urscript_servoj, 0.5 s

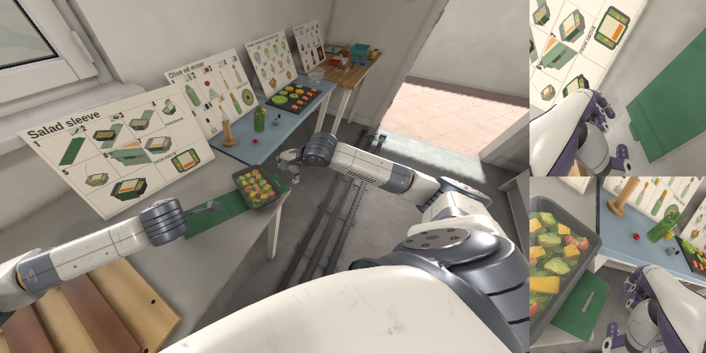R joints 25 62 -32 125 42 -72 42, 491 -279 806, 0 0 -100, 100 10 0, 29, tips 16 16 107, 16 78 108, 6 44 74, -10 40 66, -22 39 60. L joints 62 34 -83 129 25 -112 81, 448 127 805, 2 26 -97, -99 -10 -4, 27, tips 16 -18 106, 16 -76 108, 6 -44 74, -10 -40 66, -21 -39 60. Torso joints 597. Base. Camera 121 -31 1305, 60 -26 -76, -40 -92 0
servoj([0.4290, 1.0804, -0.5611, 2.1747, 0.7370, -1.2579, 0.7341]) # right
rq_move(177) # right
set_thumb([0.016, 0.016, 0.107]) # right
set_index([0.016, 0.078, 0.108]) # right
set_middle([0.006, 0.044, 0.074]) # right
set_ring([-0.010, 0.040, 0.066]) # right
set_little([-0.022, 0.039, 0.060]) # right
servoj([1.0735, 0.5997, -1.4408, 2.2459, 0.4407, -1.9474, 1.4200]) # left
rq_move(184) # left
set_thumb([0.016, -0.018, 0.106]) # left
set_index([0.016, -0.076, 0.108]) # left
set_middle([0.006, -0.044, 0.074]) # left
set_ring([-0.010, -0.040, 0.066]) # left
set_little([-0.021, -0.039, 0.060]) # left
set_torso([0.597])
set_base([0.000, 0.000, 0.0000])

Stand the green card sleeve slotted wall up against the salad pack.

servoj([0.4025, 1.0677, -0.5754, 2.1607, 0.6999, -1.2305, 0.7384]) # right
set_little([-0.021, 0.039, 0.060]) # right
servoj([1.0459, 0.5983, -1.4668, 2.2237, 0.4015, -1.9180, 1.4250]) # left
rq_move(182) # left
set_thumb([0.016, -0.017, 0.106]) # left
set_index([0.016, -0.076, 0.107]) # left
set_base([0.000, 0.000, 0.0002])
